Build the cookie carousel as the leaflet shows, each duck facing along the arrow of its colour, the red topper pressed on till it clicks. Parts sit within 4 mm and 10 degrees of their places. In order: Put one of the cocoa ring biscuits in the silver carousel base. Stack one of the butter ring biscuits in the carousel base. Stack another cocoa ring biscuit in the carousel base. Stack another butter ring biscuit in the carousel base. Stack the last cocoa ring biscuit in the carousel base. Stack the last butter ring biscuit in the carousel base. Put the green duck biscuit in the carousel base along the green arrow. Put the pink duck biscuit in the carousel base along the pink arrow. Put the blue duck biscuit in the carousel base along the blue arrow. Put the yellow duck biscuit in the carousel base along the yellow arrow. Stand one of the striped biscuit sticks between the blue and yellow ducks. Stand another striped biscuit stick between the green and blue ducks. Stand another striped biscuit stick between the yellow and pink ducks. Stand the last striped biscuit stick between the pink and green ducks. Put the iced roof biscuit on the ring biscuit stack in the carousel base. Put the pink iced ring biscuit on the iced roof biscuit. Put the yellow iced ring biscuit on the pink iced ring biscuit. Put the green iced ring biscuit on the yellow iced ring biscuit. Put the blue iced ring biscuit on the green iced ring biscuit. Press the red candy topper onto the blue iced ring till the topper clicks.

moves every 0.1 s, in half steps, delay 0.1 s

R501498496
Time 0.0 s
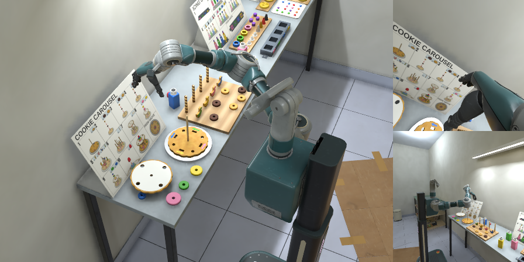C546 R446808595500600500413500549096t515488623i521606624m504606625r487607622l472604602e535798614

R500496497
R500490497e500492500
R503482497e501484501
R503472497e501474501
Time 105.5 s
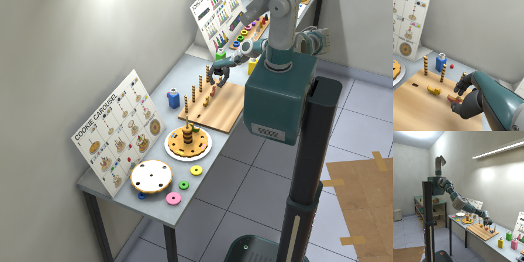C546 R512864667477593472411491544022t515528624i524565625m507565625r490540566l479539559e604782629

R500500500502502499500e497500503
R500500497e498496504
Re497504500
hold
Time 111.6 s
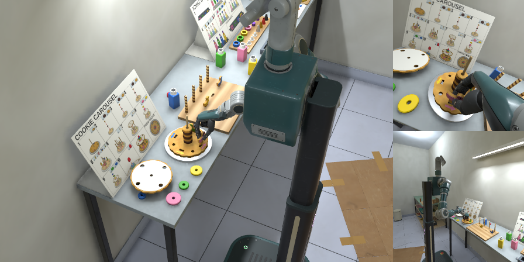C546 R495868591476593474412491547003t515536624i523555625m505554626r490543556l478542551e610812588

Re500498503
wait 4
R500500500
hold
hold
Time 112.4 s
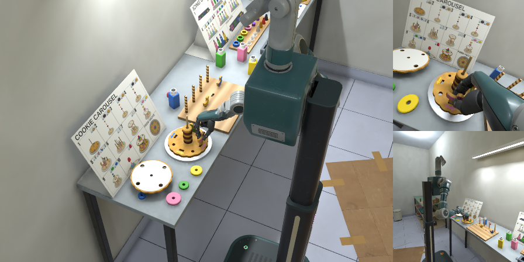C546 R495868591476593474412491547003t515536624i523555625m506553626r490543556l478542551e610812588

hold
R497502500504498499500
R496504501507494499500
R497504500506492500500
R498504501504492502500
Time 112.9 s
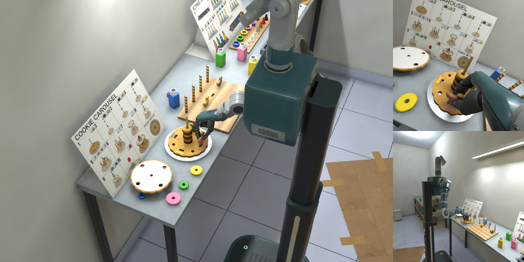C546 R495868591477594476411490544003t515536624i523555625m506553626r490543556l478542551e609812589

R499506498
R499508498502498499500
hold
R499502498
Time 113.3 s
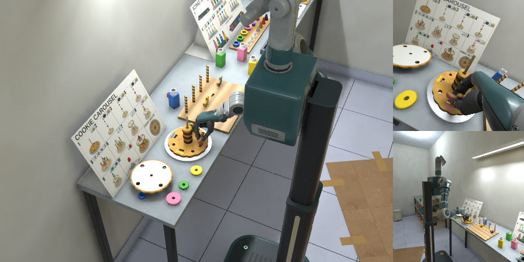C546 R495870592478595477410489541003t515536624i523555625m506553626r490543556l478542551e609812591

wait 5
R500500497
R500502497
R499502496
R499502496
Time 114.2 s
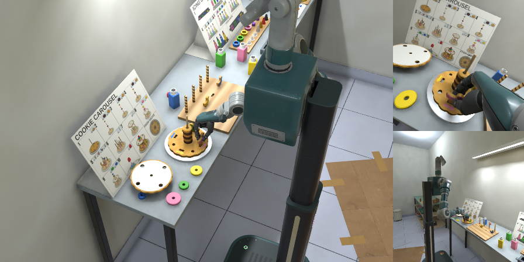C546 R494870592478595477410489541003t515536624i523555625m506553626r490543556l478542551e609812591

R500504497
hold
R500502497
R499504498
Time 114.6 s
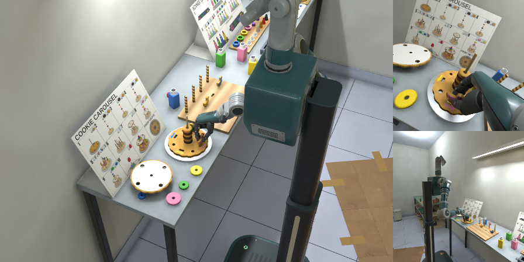C546 R494871591478595477410489541003t515536624i523555625m506553626r490543556l478542551e608812590

R499504498
R500504497
R502506499t499516494i499493497m499489494
R502508499
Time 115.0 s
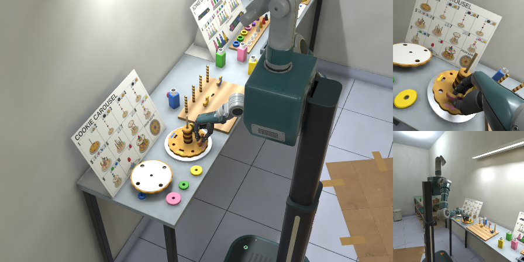C546 R494872591478595477410489541003t515536624i523555625m506553626r490543556l478542551e608813590

R499508498
R499508498
R500506497
hold
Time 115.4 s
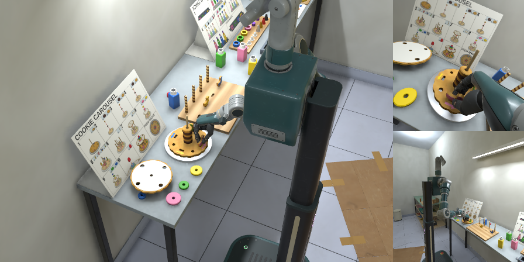C546 R494874591478595477410489541003t515536624i524554625m506553625r490543556l478542551e608813590

hold
Rt499512496i499495498m499492496
Rt500504499i500498500m500497499
Rt500499500i500501500m500501500
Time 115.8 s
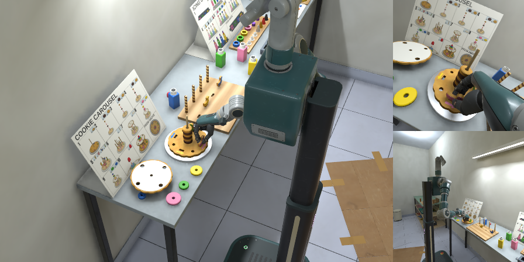C546 R494874591478595477410489541003t515536624i524554625m506553625r490543556l478542551e608813590

Rt500499500i500501500
Rt500499500i500502500m500502500
Rt500498500i500503500m500502500
Rt500496500i500505500m500507500r500499501l500499501
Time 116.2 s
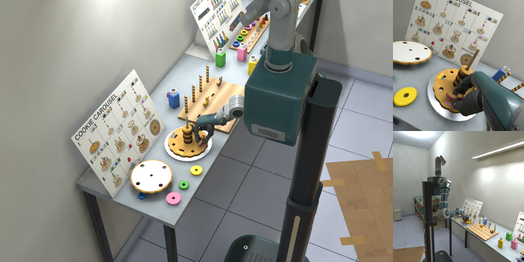C546 R495874591478595477410489541007t515533625i524556625m506555626r490543556l478542551e608813590

R499500498i500505500m500507500r500499502l501497503
Rt500499500i500504500r500498506l500499504
Rr500499504l500499503
R499496498r500499507l500500505
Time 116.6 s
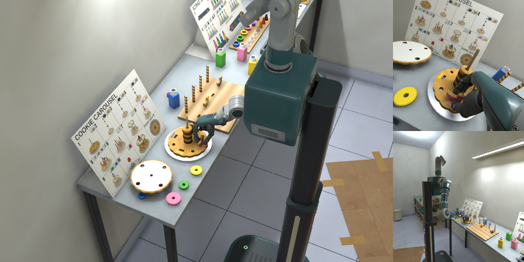C546 R494874591478595477410489541017t515530625i524561625m506562626r490542559l478539553e608813590

R499484498r500499505
R500466500r500499503l501500504
R503446503r500500502
R503432510r500500501
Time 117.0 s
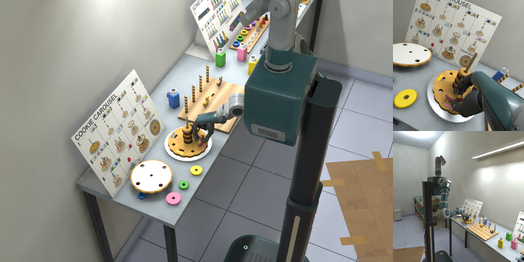C546 R494870591478595477410489541017t515531625i524562625m506563626r490540565l478539558e608812591

R504430520
R506436529
R504452526
R503468516
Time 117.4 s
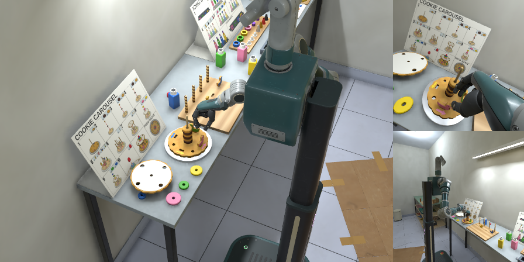C546 R496856596478595477410489541017t515531625i524562625m506563626r490540566l479539559e611807597

R501484507
hold
hold
hold
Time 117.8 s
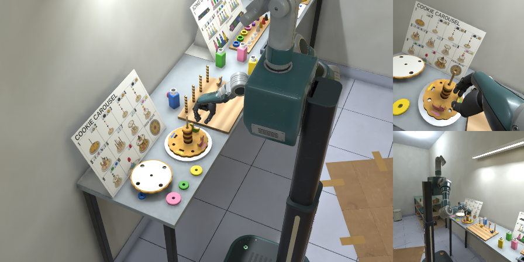C546 R496852599478595477409489541017t515531625i524562625m506563626r490540566l479539559e612805601

Rt500496501i499507502m500496497
Rt500483502i498521503m499485485
Rt500468501i497533501m499480467
Rt501464498i495534497m500489460
Rt500474496i494522496m501498469
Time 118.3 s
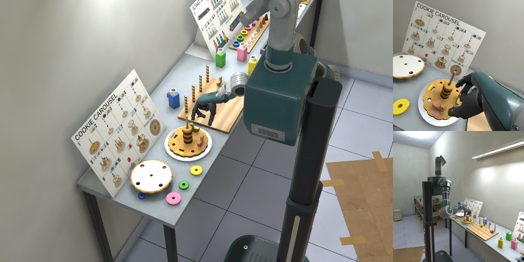C546 R496852599478595477409489541045t515507627i522590628m505544600r490540566l479539559e612805601

Rt500487497i494510497m501500483
Rm501499493
Rm500499497
R500498500500502500500t500503501i500498501
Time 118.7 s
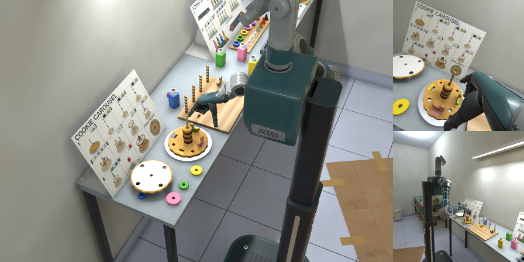C546 R496852599478595477410489541070t515488623i515604624m506543575r490540566l479539559e612805601

R505498515500510497500t500508501i500493501
R510498536500520494500t500511501i500488501
R516502562501534492500t500512500i500487500
R522508584501546486500t500511500i500489500e494518474
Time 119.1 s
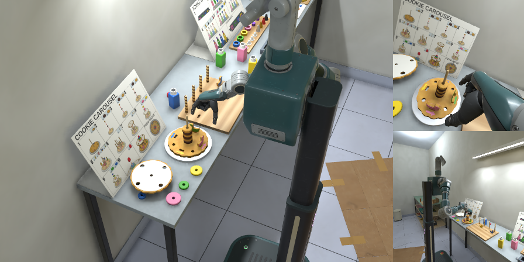C546 R498851605478595479414492551055t515498625i515594626m506543575r490540566l479539559e612806599

R524512595500552484500t500511500i500490500e483524477
R523512601500556484500t500506500i500495500e473528481
R526512601500556484500t500505500i500497500
R525510603497554484500t500502500i500497500
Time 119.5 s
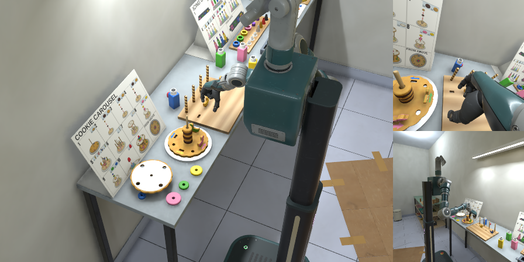C546 R503854626482597486440501580039t515509624i515583625m506543575r490540566l479539559e609811593

R525510603497554484500t501508500i501491500m500500498r500500498l500500499
R525510603494556484500t501500500i500499500m500500499r499500500l500499500
R525512603493556485500t500499500i500503500r500500501
R525512603493554485500m500500501r500500501l500500501e437508538
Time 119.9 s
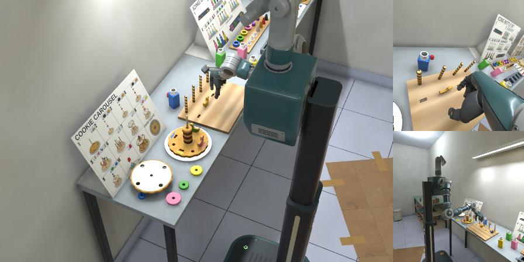C546 R509857649488598487478510597033t516513625i515578626m506543573r490540565l479539559e598816594

R526514601491554487500
R527516603491554489500
R525522597489552491500
R524526587489546491500
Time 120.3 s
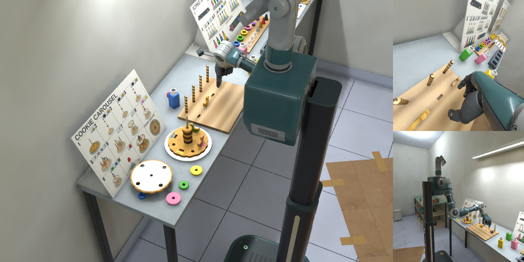C546 R515861671490598483519519596036t515511625i515582625m506543574r490540566l478539560e583818603

R518522561492534494500
R511516538497520497500
R506508516500510497500
R503502503502504499500
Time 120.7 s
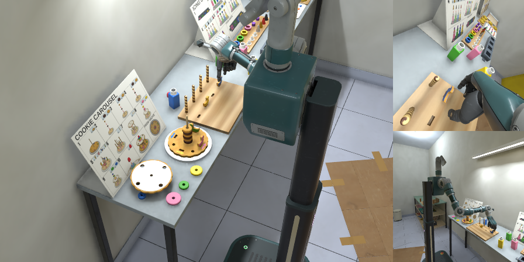C546 R518866684490597479541523589036t515511625i515582625m506543574r490540566l478539560e571815610

R502500499
hold
hold
hold
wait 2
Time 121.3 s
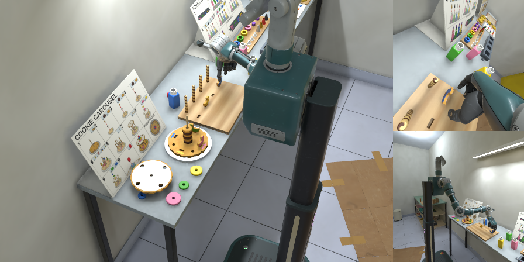C546 R518866684490598480541522588036t515511625i515582625m506543574r490540566l478539560e571815610

R502496496
hold
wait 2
R499510496
R497520497
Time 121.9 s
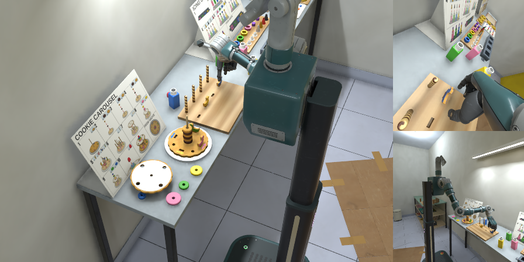C546 R518866684490598480541522588036t515511625i515582625m506543574r490540566l478539560e571815610

R490528501
R485530505
R487526503
R491518502t500504500i500497500
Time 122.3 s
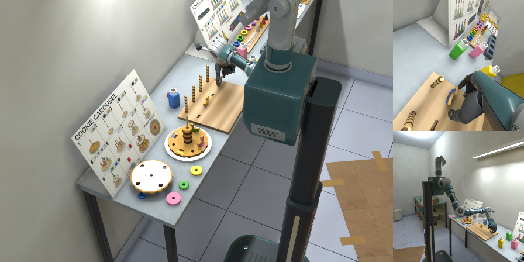C546 R516872685490597480541522588036t515511625i515582625m506543574r490540566l478539560e568816610

R497508500t500509500i500492500
Rt500512500i500488500
Rt500503500i500497500
Rt501509498i501491498m500500498r500500498l501500498
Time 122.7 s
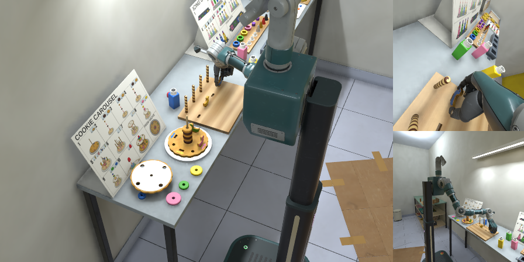C546 R515875685490597480541522588027t515518625i515577626m506543574r490540566l478539560e566815610

Rt501517496i502483496m500500497r500500497
R500494497t501519496i502481496m500500497r500500497l501500497
R500478497t501520496i502480496m500500497r500500497
R498458491500494500500i502479496m500500497r500500497l501500497
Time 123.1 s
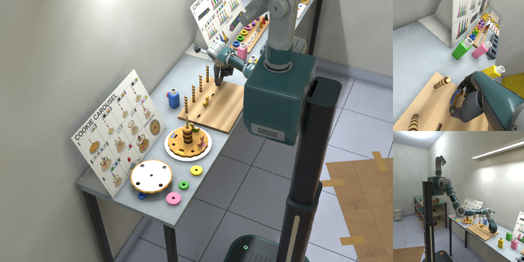C546 R515875685490598480541522588025t515520624i515575625m506543572r490540564l479539558e566816610

R489446475500474500500m500500497r500500497e529494507
R479440460500452500500i502480495m500500497r500500497l500500498e541494507
R472442452500442500500m500500497r500501497l500500498e541492507
R469446448500438500500
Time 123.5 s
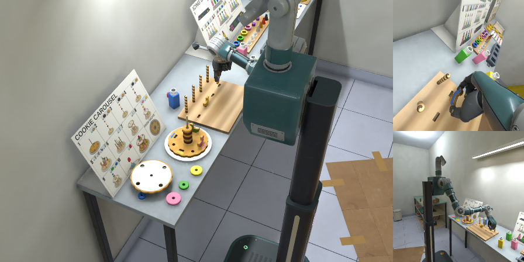C546 R513864681494598479524522595024t515520624i515574626m506543568r490540560l479539555e572815611

R470450447497436500500m500500497r500501498l500501498
R469452445497436500500
R469454445500438500500
R468456444500438500500t502520496m500501499r499501499l500501499
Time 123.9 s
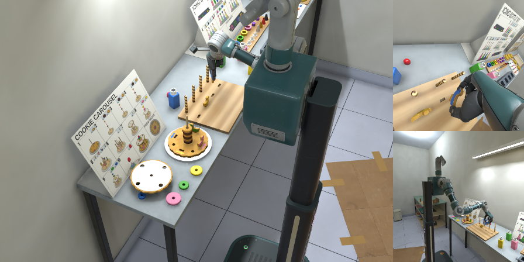C546 R506853670505598478478522595024t515519624i515574625m506544564r490541558l479540552e580812613

R468462441498436501500
R466468439498438501500
R465478435497438500500m500501499r500501499l500501499
R464488433499438498500
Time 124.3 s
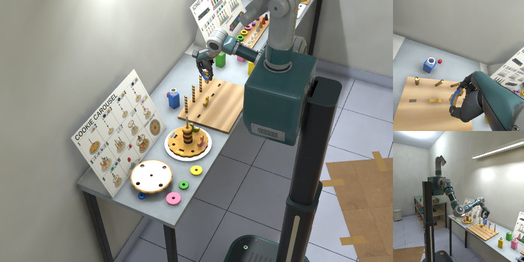C546 R499845657515598484437522574025t515519624i515574625m506544563r490542557l478541551e583809616

R463494432500438500500
R461498430498438501500
R462498428498436501500
R463500429498438501500
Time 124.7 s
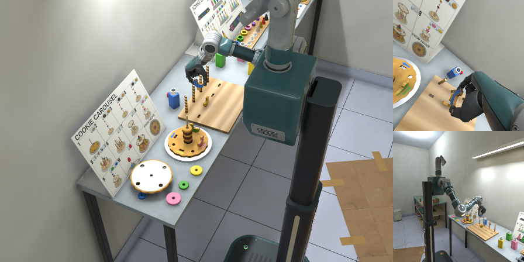C546 R491844643521597492410523537025t515519624i515574625m506545562r490542556l478542551e581807619

R464506431498438501500
R464514433500438500500
R465522435500438500500
R467528436497438500500
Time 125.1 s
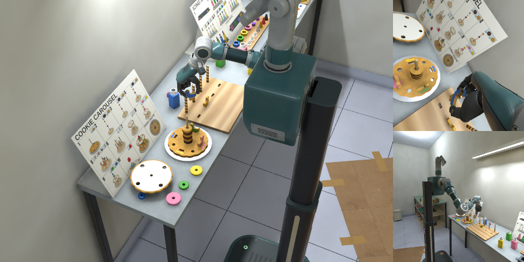C546 R483845629523597503403523491025t515519624i515574625m506545562r490542556l478542551e575806622

R471532438497438500500
R472536440500438500500
R472540440500438500500
R471542441500438500500
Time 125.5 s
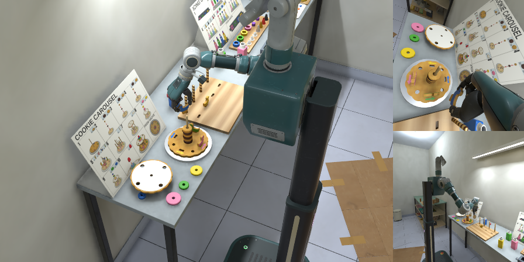C546 R476852616519597513418523447025t515519624i515574625m506545562r490542556l478542551e565807621

R472540442498440501500
R474538448498446501500
R484536466500464500500
R494532481500482500500
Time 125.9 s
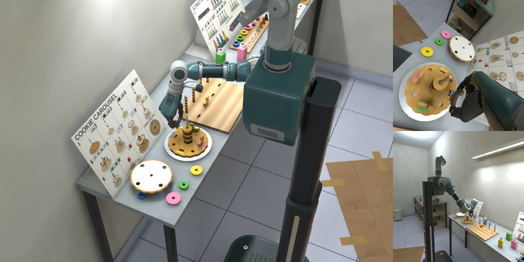C546 R469861604512597519449523417025t515519624i515574625m506545562r490542556l478542551e554809618

R501520492
R502508496501498502500
hold
hold
